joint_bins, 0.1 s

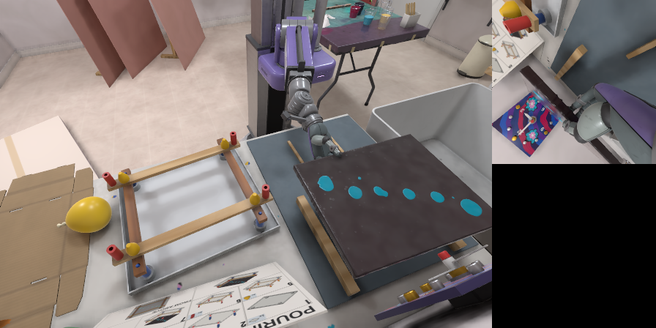R joints 25 87 12 70 -27 99, 726 -213 170, 90 9 42, 43 -9 -90, 13, tips 19 37 123, 24 67 123, 4 63 120, -14 61 121, -28 74 108. Torso joints 513. Base. Camera 1040 -566 639, -62 19 -76, 33 94 -3

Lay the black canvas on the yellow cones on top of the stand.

135 132 127 125 119 131 0 128 128 128 128 128 128 128 128 128 128 128 128 128 128 128 128 128 128 128
